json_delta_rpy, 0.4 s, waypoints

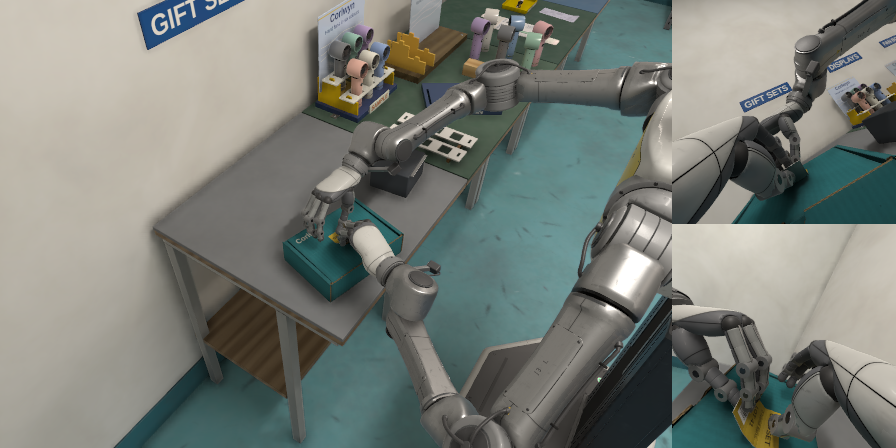R 632 247 92, -12 41 -91, 31 88 36, 47, tips 14 20 134, 25 84 135, 7 84 135, -11 84 131. L 578 233 92, 68 -32 -66, -64 17 -75, 0, tips 18 -44 133, 24 -58 135, 6 -57 136, -11 -52 131. Base. Camera 158 928 963, 39 -58 -71, -83 -56 0

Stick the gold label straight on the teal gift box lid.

{"right": {"position": {"x": -0.9, "y": 0.4, "z": -4.5}, "rotation": {"roll": 0.6, "pitch": 0.3, "yaw": 0.0}, "grip": 0.53, "thumb": {"thumb_x": -1.0, "thumb_y": -8.1, "thumb_z": -0.1}, "index": {"index_x": 0.2, "index_y": 0.4, "index_z": 0.1}, "middle": {"middle_x": 0.0, "middle_y": 0.1, "middle_z": 0.0}, "ring": {"ring_x": 0.0, "ring_y": 0.4, "ring_z": 0.0}}, "left": {"position": {"x": 0.5, "y": 0.1, "z": 0.2}, "rotation": {"roll": 0.2, "pitch": -0.3, "yaw": -0.4}, "thumb": {"thumb_x": -0.1, "thumb_y": 2.1, "thumb_z": 0.1}, "index": {"index_x": 0.0, "index_y": -2.0, "index_z": 0.2}, "middle": {"middle_x": 0.0, "middle_y": -0.9, "middle_z": -0.2}, "ring": {"ring_x": 0.0, "ring_y": -1.5, "ring_z": 0.0}}, "base": {"forward": 0.0, "left": 0.2, "turn_left": 0.0}}
